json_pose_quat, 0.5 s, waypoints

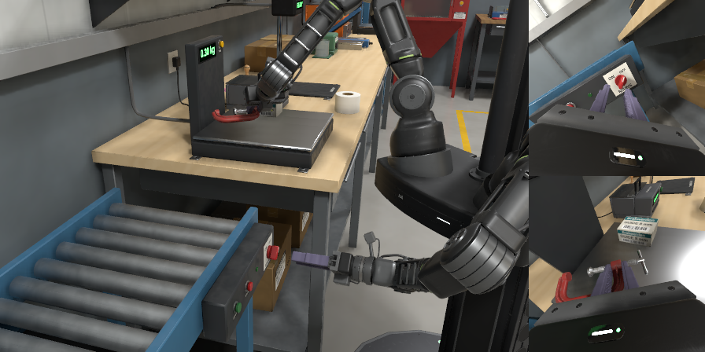R 301 -619 1034, -15 -81 -56, -98 18 -1, 22. L 396 -182 760, 62 -78 -7, -60 -42 -68, 32. Camera 969 706 1451, -43 -81 -40, -88 47 0
{"right": {"position": [0.301, -0.619, 1.034], "rotation": [0.357, 0.565, -0.680, 0.301], "gripper": 0.022}, "left": {"position": [0.396, -0.182, 0.760], "rotation": [0.050, 0.497, -0.538, 0.679], "gripper": 0.032}}

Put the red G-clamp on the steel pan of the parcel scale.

{"right": {"position": [0.284, -0.629, 0.992], "rotation": [0.363, 0.550, -0.692, 0.293], "gripper": 0.000}, "left": {"position": [0.397, -0.182, 0.759]}}
